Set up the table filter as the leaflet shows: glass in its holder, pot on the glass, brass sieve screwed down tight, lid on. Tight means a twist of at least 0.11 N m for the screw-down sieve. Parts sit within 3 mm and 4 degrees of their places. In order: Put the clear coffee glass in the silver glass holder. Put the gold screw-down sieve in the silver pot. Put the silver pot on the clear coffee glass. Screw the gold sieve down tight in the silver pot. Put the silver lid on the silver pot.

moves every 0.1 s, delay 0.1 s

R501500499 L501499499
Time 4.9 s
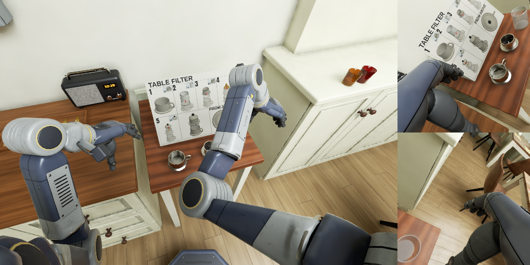C551 R553621360498600502598502521096t515488623i521606624m504606625r487607622l472604602e502599285 L443615326505600502460503409096t515512623i521394624m504394625r487393622l472396602e427629262

L498498504
L494495513500499499500
R501499499 L488491524500496496500
L482489534500492493500
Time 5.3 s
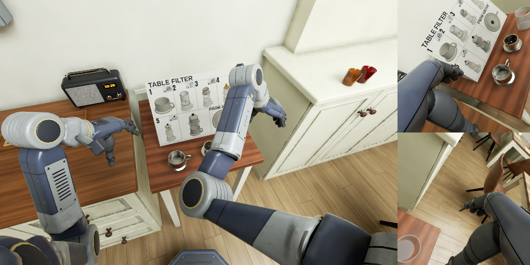C551 R553621360498600502598502521096t515488623i521606624m504606625r487607622l472604602e502599285 L441613330506600501461504408096t515512623i521394624m504394625r487393622l472396602e425628264

L478487542501488490500
L475484547501485488500
L474483549500483486500
L474484549501483486500
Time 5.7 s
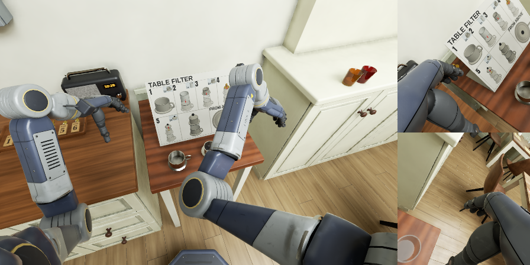C551 R553621360498600502598502521096t515488623i521606624m504606625r487607622l472604602e502599285 L431607350522598504480508402096t515512623i521394624m504394625r487393622l472396602e419621275

L474484549501483486500
L474484548501482486500
L474484548501482487500
L475484549501483487500
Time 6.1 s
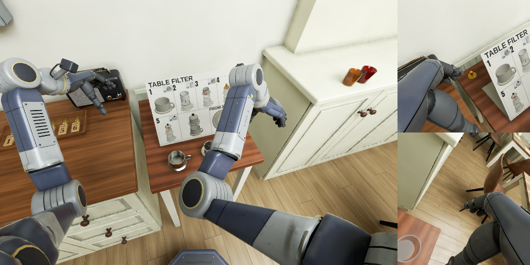C551 R553621360498600502598502521096t515488623i521606624m504606625r487607622l472604602e502599285 L420600372541591512508509401096t515512623i521394624m504394625r487393622l472396602e415612286

L475484549501483486500
L475485549501482486500
L476486546501483487500
L478486541501485489500
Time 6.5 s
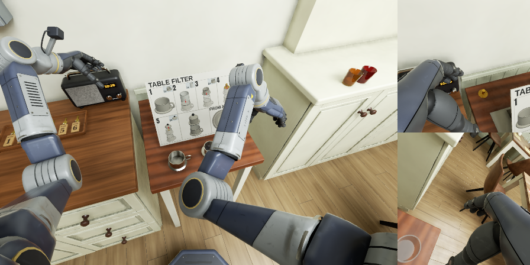C551 R553621360498600502598502521096t515488623i521606624m504606625r487607622l472604602e502599285 L409593395555580524534505406096t515512623i521394624m504394625r487393622l472396602e413600297

L483488533501488491500
L488492524501491494500
L493495513501494497500
hold
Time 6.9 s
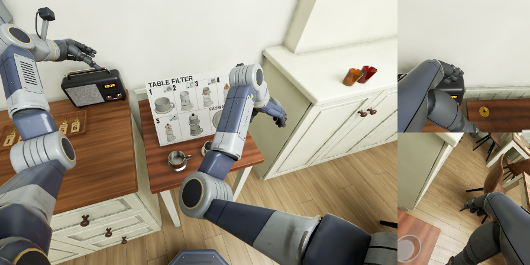C551 R553621360498600502598502521096t515488623i521606624m504606625r487607622l472604602e502599285 L402589408560573533548500412096t515512623i521394624m504394625r487393622l472396602e412588304

hold
hold
hold
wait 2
L502498498
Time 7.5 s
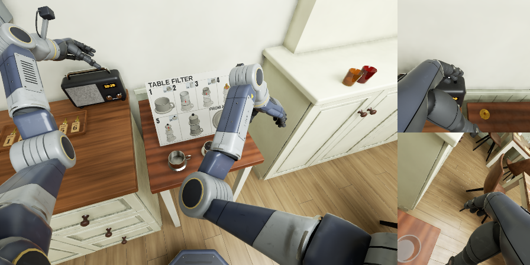C551 R553621360498600502598502521096t515488623i521606624m504606625r487607622l472604602e502599285 L402589409560572534549500413096t515512623i521394624m504394625r487393622l472396602e413587304

hold
L502498498
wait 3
Rr500498500
Ri501500500m501500500r500475500l501490505
Ri502500500m502500500r501445484l504460505
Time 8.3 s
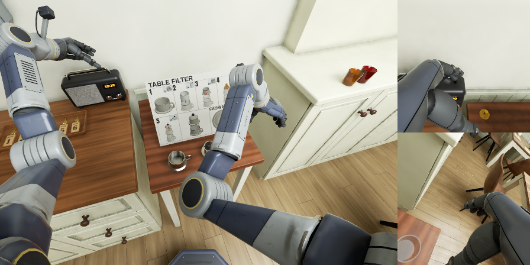C551 R553621360498600502598502521096t515488623i521606624m504606625r487606622l472604602e502599285 L402589409560572534549500413096t515512623i521394624m504394625r487393622l472396602e413587304

Rr502440459l507438484
Rr503461446l506448457
Ri501500500l503475456
Rr501499484l500497472
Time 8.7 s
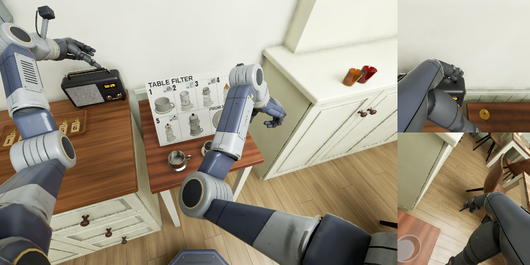C551 R553621360498600502598502521096t515488623i523606624m506606625r489541584l478542588e502599285 L402589409560572534549500413096t515512623i521394624m504394625r487393622l472396602e413587304

Rr500501496l500500493
R501501499501499501500t500504501i500492501m500495500r500500499l500500496
R502507499503497502500r500500499
R503513500505494504500t500504501i500493501m500495500
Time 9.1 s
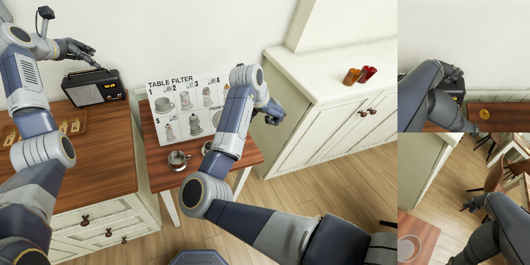C551 R553621360497600502598502521096t515488623i524603625m506605625r490540567l478538562e502599285 L402589409560572534549500413096t515512623i521394624m504394625r487393622l472396602e413587304

R503517500508490506500t500506501i500498500m500495500
R503518499511487509500t500504501i501500500m501500500
R504519500513484510500t500512502i500495500m500495500r500500499l501501499
R504521500514483511500t500502500i500499500m500497500l501500500
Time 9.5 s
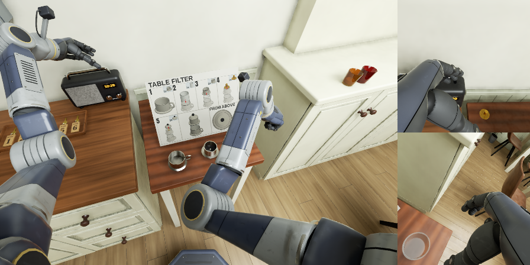C551 R554628361487598512593508535088t515495625i524597626m506599625r490540566l478539560e503605279 L402589409560572534549500413096t515512623i521394624m504394625r487393622l472396602e413587304

R504521500515483511500t500512501i499494501m500493500r500500498l501500499
R504521501515482511500t500497499i500502500m500499500r500500501l500500501
R504522502515482512500m500501500r500500501
R504522502515482512500
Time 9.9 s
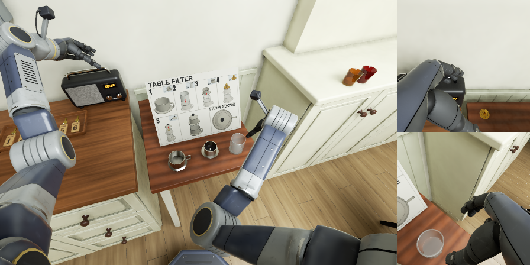C551 R554637362466590527578511561075t515504626i523593626m506594625r490540565l479539559e509615272 L402589409560572534549500413096t515512623i521394624m504394625r487393622l472396602e413587304

R503522502515482512500t500497499e524517493
R502522502514483512500
R501521502513484511500l500500499
R500519502512486509500
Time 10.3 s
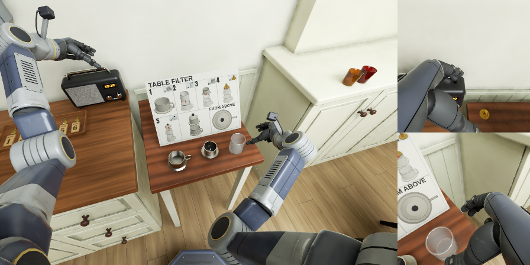C551 R554646364443576533557508582083t515498624i524596626m506596625r490540566l479539560e519623268 L402589409560572534549500413096t515512623i521394624m504394625r487393622l472396602e412587304

R499514502510489508500
R498510501507492506500
R498505500
hold
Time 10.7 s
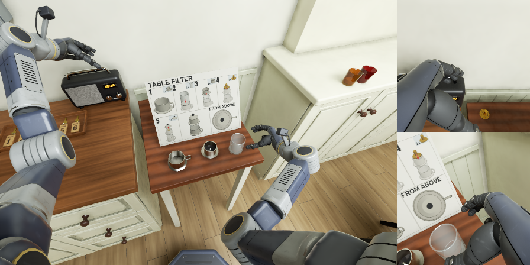C551 R553652365430563532541500591084t515498624i524596626m506596625r490540566l479539559e526625269 L402589409560572534549500413096t515512623i521394624m504394625r487393622l472396602e412587304

hold
hold
hold
hold
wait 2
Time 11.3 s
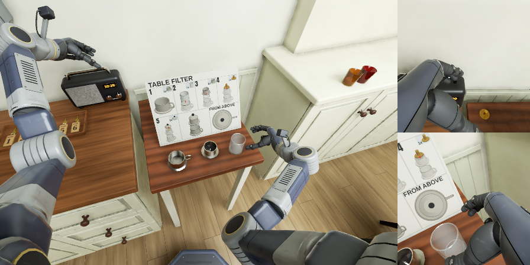C551 R553653365429563532541500591084t515498624i524596626m506596625r490540566l479539559e526625269 L402589409560572534549500413096t515512623i521394624m504394625r487393622l472396602e412587304

R496505500
R490511503
R486515505
R485517507
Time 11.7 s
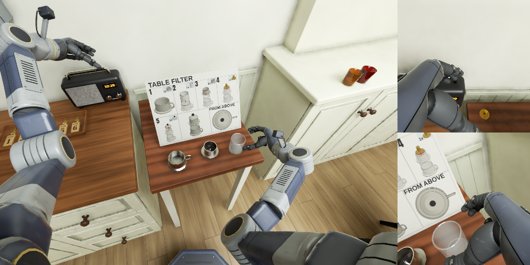C551 R550656367429563532541500591084t515498624i524596626m506596625r490540566l479539559e526625268 L402589409560572534549500413096t515512623i521394624m504394625r487393622l472396602e412587304

R485516506
R487513505
R491509503
R494505502
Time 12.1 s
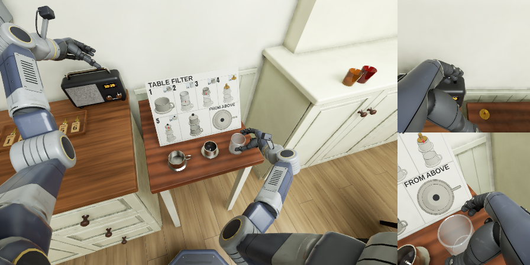C551 R543663370429563531541500591084t515498624i524596626m506596625r490540566l479539559e525625267 L402589409560572534549500413096t515512623i521394624m504394625r487393622l472396602e412587304

hold
hold
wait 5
Rt500509500i500493500m500492500
Rt500513500i500489500m500488500
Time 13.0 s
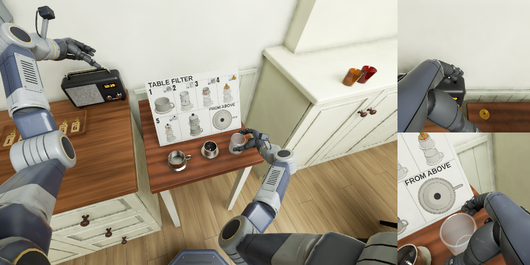C551 R542664370429563532541500591083t515498624i524596626m506596625r490540566l479539559e524625267 L402589409560572534549500413096t515512623i521394624m504394625r487393622l472396602e412587304

Rt500512500i500489500m500488500
Rt500512500i500489500m500488500
Rt500499500i500489500m500489500
Rt500504500i500499500m500499500r500500499
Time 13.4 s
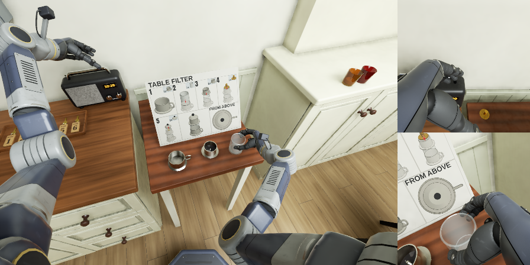C551 R542664370429563532541500591059t515509624i524583626m506583626r490540566l479539559e524625267 L402589409560572534549500413096t515512623i521394624m504394625r487393622l472396602e412587304

Rt501515499i499498500m500497499r500500497l500500498
Rt501527497i499496499m500495498l501500497
Rt501525497i499492499m500491498r500500497
R501499499t501524496i499487498m500487497r500500497l501501497
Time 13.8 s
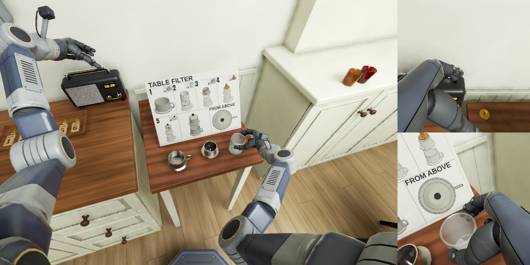C551 R542664370429563532541500591057t515512624i524584626m506584625r490540564l479539557e524625267 L402589409560572534549500413096t515512623i521394624m504394625r487393622l472396602e412587304

Rm500486497
Rr500500497l500500498
Rr500500497l500500498
R500493498e497497504
R498483498500499500500i499488499r499501497l500501498e495497504
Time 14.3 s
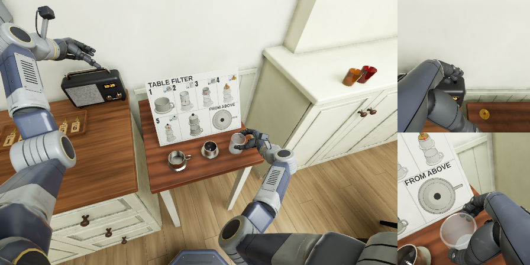C551 R542663370429563531541500591057t515511624i524583625m506583625r491540559l479540554e524625267 L402589409560572534549500413096t515512623i521394624m504394625r487393622l472396602e412587304

R491473497501497500500e494497502
R480466494500494500500
R469467491500491500500t503524496r500501499l500501499
R459473489500489501500
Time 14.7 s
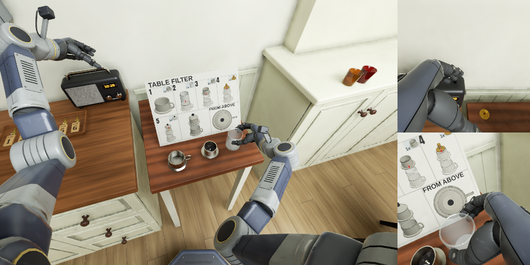C551 R536651368427563527535500594056t514511624i524583625m506582625r490541557l479541552e521624266 L402589409560572534549500413096t515512623i521394624m504394625r487393622l472396602e412587304

R453481488500489501500
R450487487500489500500r500501499e490499488
R450492487500489500500e490498489
R449496487500489501500e492498490
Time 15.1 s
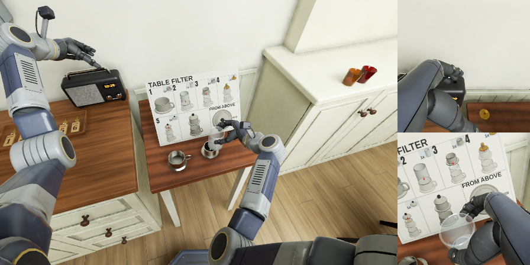C551 R514644363424563514519500598056t515511624i524583625m506582625r490542556l478542551e518624261 L402589409560572534549500413096t515512623i521394624m504394625r487393622l472396602e412587304

R449499487500489501500e493498491
R450501487500488500500e493498492
R451504487500489500500e493497494
R453507487501490501500e493497496
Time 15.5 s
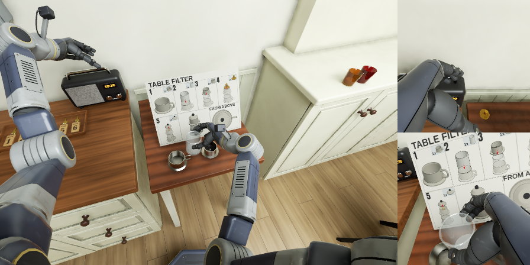C551 R492644357422563501502500600056t515511624i524583625m506582625r490542556l478542551e515624256 L402589409560572534549500413096t515512623i521394624m504394625r487393622l472396602e413587304

R461509489501491501500
R473510492500494500500
R485509495500496500500
R495504497
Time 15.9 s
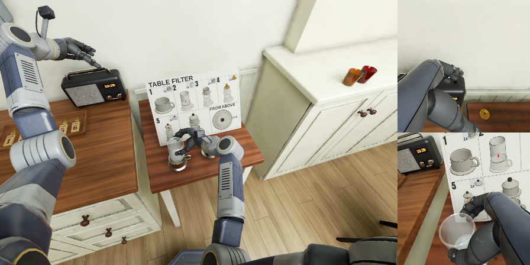C551 R476649353423563492490500599056t515511624i524583625m506582625r490542556l478542551e513623254 L402589409560572534549500413096t515512623i521394624m504394625r487393622l472396602e413587304

hold
hold
hold
R503499499
R504500500
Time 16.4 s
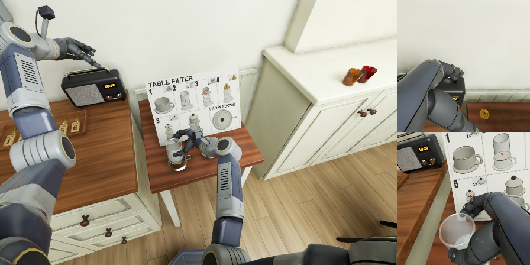C551 R475649353423563492489500599056t515511624i524583625m506582625r490542556l478542551e513623254 L402588409560572534549500413096t515512623i521394624m504394625r487393622l472396602e413587304

R504502500
R502505499
R502508499
R501509499
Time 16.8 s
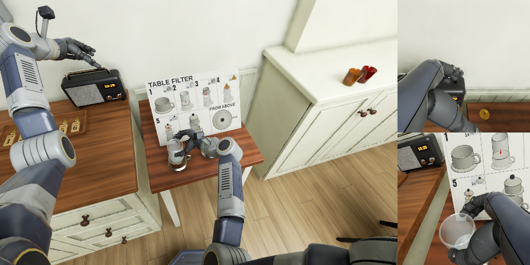C551 R476651353423563492489500599056t515511624i524583625m506582625r490542556l478542551e514623254 L402589409560572534549500413096t515512623i521394624m504394625r487393622l472396602e413587304

R501512499
R501515499
R501515499
R501512499
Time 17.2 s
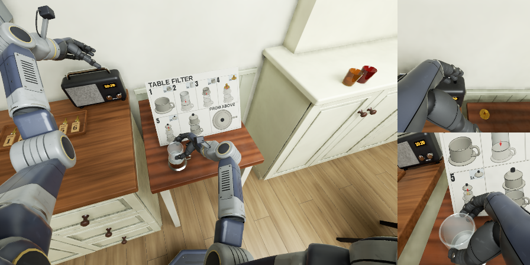C551 R476656353423563491489500599056t515511624i524583625m506582625r490542556l478542551e515624254 L402589409560572534549500413096t515512623i521394624m504394625r487393622l472396602e413587304

R500509498
R500506499
R501503499
hold
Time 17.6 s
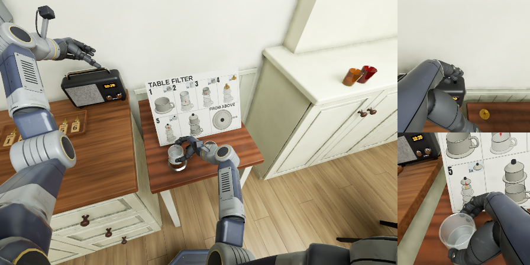C551 R476661353423563492489500599056t515511624i524583625m506582625r490542556l478542551e516624254 L402589409560572534549500413096t515512623i521394624m504394625r487393622l472396602e413587304

hold
Rt501512499i500494500m500494499
Rt499500500i499500500m500499500
Rt500499500i500501500m500501500
Rt500498500i500503500m500503500
Rt500497500i500504500m500504500
Rt500492500i500508500m500508500r500499502l500499501
Rt500491500i500507500m500508500r500497503l500499504
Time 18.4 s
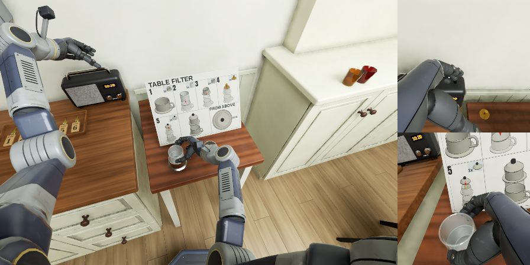C551 R476661353423563492489500599063t516508624i524586625m506585625r490542556l478542551e516624254 L402589409560572534549500413096t515512623i521394624m504394625r487393622l472396602e413587304

Rr500499506l500499503
Rt499498500r500499504l501499505
Rr500500503l501499504
R505496499r500500502l501499504 L501497495501499499500
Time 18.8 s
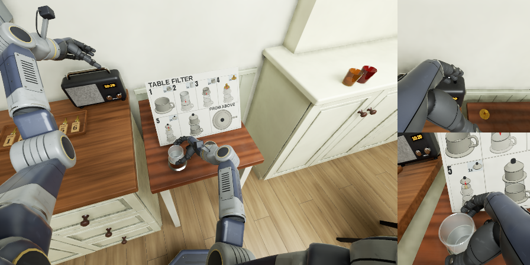C551 R476661353423563492489500599078t515500624i524593625m506593625r490540561l478540555e516624254 L402589409560572534549500413096t515512623i521394624m504394625r487393622l472396602e413587304

R513490500r500500502e498498503 L501493489503497496500e498511493
R522481502500501500500r500500502 L500489484505494492500
R528471506500503500500r500500502l500500501 L499486480507492489500
R532464510500505501500r500500502 L500486480508492489500
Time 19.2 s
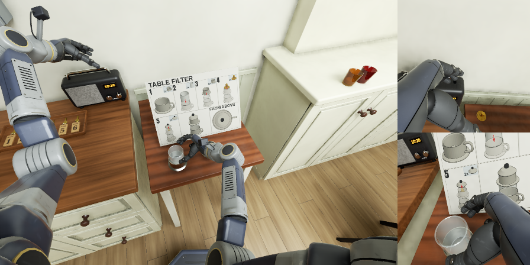C551 R481657354422563492490500599078t515500624i524593625m506593625r490540564l479539559e516624255 L402586405562567540554501416096t515512623i521394624m504394625r487393622l472396602e412593301

R533458515500507502500 L501489483507493490500
R534455518500508502500e490489524 L501492489504496493500
R533454519500508502500e489486528
R531456518500507501500e492485529 L501499499500500500500
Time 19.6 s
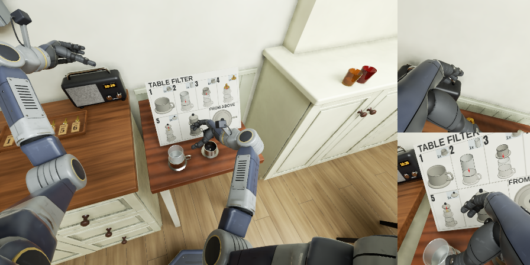C551 R495639361421561500500500600078t515500624i524593625m506593625r490540566l479539560e514622262 L401581399566553553562500422096t515512623i521394624m504394625r487393622l472396602e415602297

R528460516500507501500e495485528
R524467513500506501500e497487524
R518475509500504501500e498489519
R511484504500502501500
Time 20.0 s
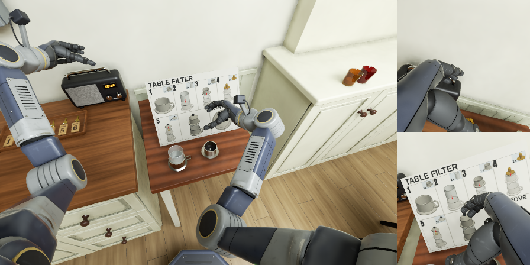C551 R507622369421560509511500599078t515500624i524593625m506593625r490540566l479539560e511616273 L401581399566553553562500422096t515512623i521394624m504394625r487393622l472396602e415602297

R505493501
hold
hold
B500500499
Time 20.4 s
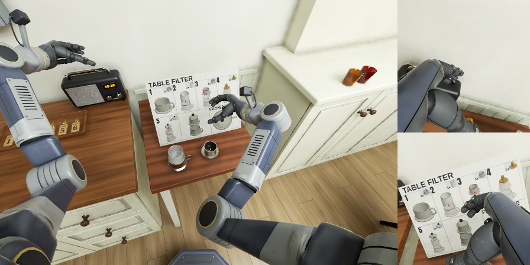C551 R510618370420560510512500599078t515500624i524593625m506593625r490540566l479539560e511614276 L401581399566553553562500422096t515512623i521394624m504394625r487393622l472396602e415602297

B503503491
B509508477
R501500500500501500500 B516513462
B521517449
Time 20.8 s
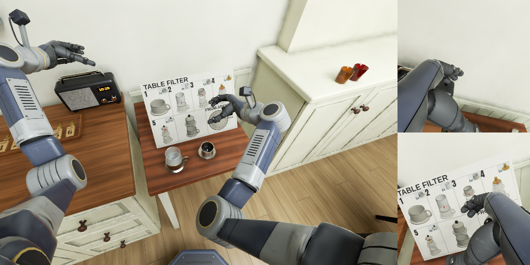C551 R511618371420559512514500599078t515500624i524593625m506593625r490540566l479539560e510614278 L403580402567553552561500421096t515512623i521394624m504394625r487393622l472396602e414602298

B524520439
B527522433
B528522432
B526520435
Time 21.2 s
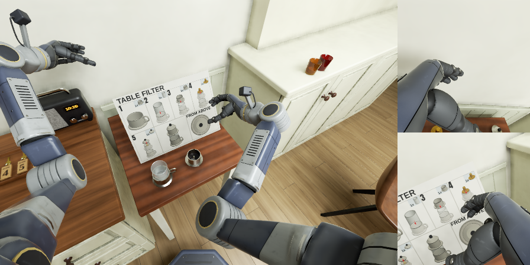C552 R519617373421560512515500599078t515500624i524593625m506593625r490540566l479539560e519613277 L411580404567553552561500421096t515512623i521394624m504394625r487393622l472396602e423600297

B522518443
B518515454
B513511467
B507505483
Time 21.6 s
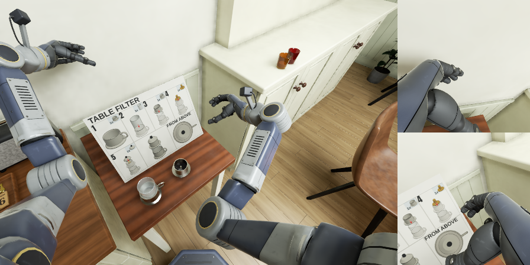C551 R513617370420560511514500599078t515500624i524593625m506593625r490540566l479539560e513613274 L404580399567553552562500421096t515512623i521394624m504394625r487393622l472396602e417600295

hold
hold
hold
hold
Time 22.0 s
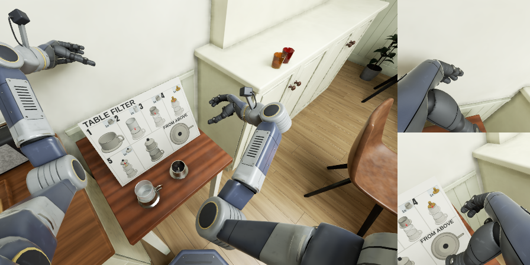C551 R511617369420559510513500599078t515500624i524593625m506593625r490540566l479539560e513613275 L403579397566553553563500422096t515512623i521394624m504394625r487393622l472396602e417601295

hold
R500501500 L501501500
R501504499e500504501 L501504499e500504501
R502511498e500512501 L502510498e500511501
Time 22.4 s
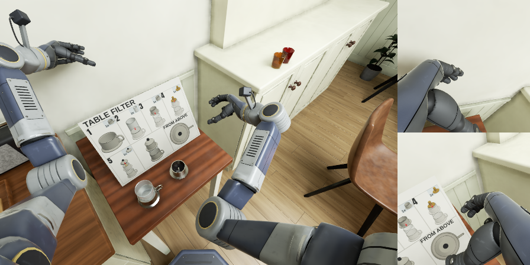C551 R511618370420560510513500599078t515500624i524593625m506593625r490540566l479539560e513613275 L402580398566553553563500422096t515512623i521394624m504394625r487393622l472396602e417601295

R502518498e501518501 L502517498e500518500
R501524499e501521500 L501524498e501522499
R501524499e501521500 L501524499e501522500
R501522499e501521501 L501521499e501520501
